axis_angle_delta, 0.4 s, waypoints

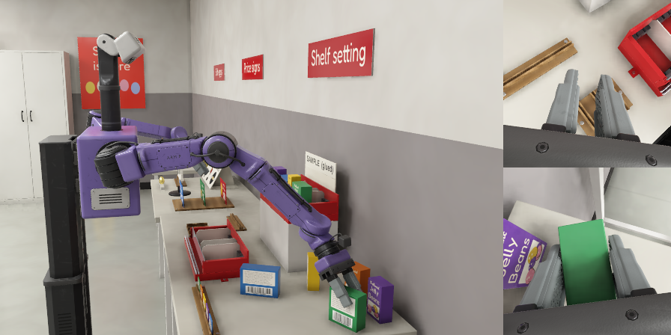R 654 -521 78, 30 -57 -77, -89 -46 0, 44. L 402 432 249, 49 -50 -71, -71 -70 0, 20. Base. Camera 132 -1560 628, 23 96 -18, 97 -24 0

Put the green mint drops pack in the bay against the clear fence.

right position: -0.7 1.6 5.8; rotation: 0.00 0.00 1.00 11.9; gripper: 3.8
left position: 0.0 0.0 0.0
base: 0.0 0.0 0.0
